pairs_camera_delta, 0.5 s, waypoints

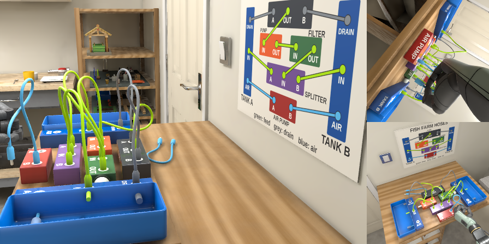R -346 33 800, 86 28 -43, 48 -16 86, 0, tips 22 46 129, 25 63 131, 9 54 76, -14 52 67. Base. Camera 371, 0 -97 -25

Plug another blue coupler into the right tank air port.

position x=+70 y=+19 z=-73 rotation rx=+0.0 ry=-2.4 rz=-0.9 thumb thumb_x=+4 thumb_y=+25 thumb_z=-16 index index_x=+6 index_y=-23 index_z=-17 middle middle_x=+0 middle_y=+0 middle_z=+0 ring ring_x=+0 ring_y=-1 ring_z=+0 | base forward=+0 left=+0 turn_left=+0.0
